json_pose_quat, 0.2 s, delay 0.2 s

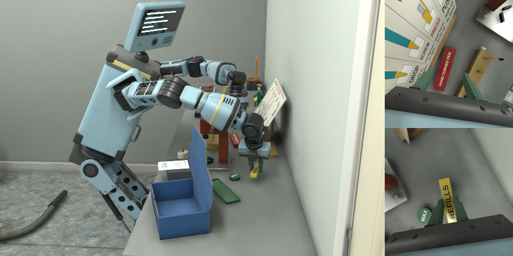R 564 -537 48, 15 32 -94, 90 -43 0, 24. L 550 -130 104, -6 -28 -96, -100 -6 8, 67. Base. Camera 256 -1913 687, 5 95 -32, 100 -6 -2
{"right": {"position": [0.564, -0.537, 0.048], "rotation": [0.094, -0.831, -0.527, -0.153], "gripper": 0.024}, "left": {"position": [0.550, -0.130, 0.104], "rotation": [0.122, 0.725, -0.674, 0.076], "gripper": 0.067}, "base": [0.000, 0.000, 0.000]}

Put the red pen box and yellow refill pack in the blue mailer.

{"right": {"position": [0.558, -0.551, 0.088], "gripper": 0.021}, "left": {"position": [0.554, -0.111, 0.090], "rotation": [0.061, 0.700, -0.709, 0.057]}}
